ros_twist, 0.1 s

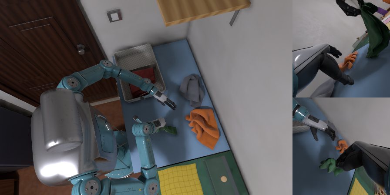R 431 -33 987, 0 0 -100, 99 13 0, 0, tips 14 37 125, 19 52 126, 4 52 126. L 549 94 887, 38 -52 -77, -44 63 -64, 90, tips 15 6 124, 21 -99 126, 4 -99 125. Base. Camera 358 -256 2044, 5 37 -93, 95 -32 -7

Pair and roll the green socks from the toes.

right_twist: {linear: {x: -0.012, y: 0.012, z: 0.191}, angular: {x: 0.00, y: 0.01, z: -0.33}}
right_gripper: {position: 0.000}
right_thumb: {thumb_x: 0.000, thumb_y: 0.000, thumb_z: 0.000}
right_index: {index_x: 0.000, index_y: 0.000, index_z: 0.000}
right_middle: {middle_x: 0.000, middle_y: 0.000, middle_z: 0.000}
left_twist: {linear: {x: 0.000, y: 0.000, z: 0.000}, angular: {x: 0.00, y: 0.00, z: 0.00}}
left_gripper: {position: 0.090}
left_thumb: {thumb_x: 0.000, thumb_y: 0.000, thumb_z: 0.000}
left_index: {index_x: 0.000, index_y: 0.000, index_z: 0.000}
left_middle: {middle_x: 0.000, middle_y: 0.000, middle_z: 0.000}
cmd_vel: {linear: {x: 0.000, y: 0.000}, angular: {z: 0.00}}
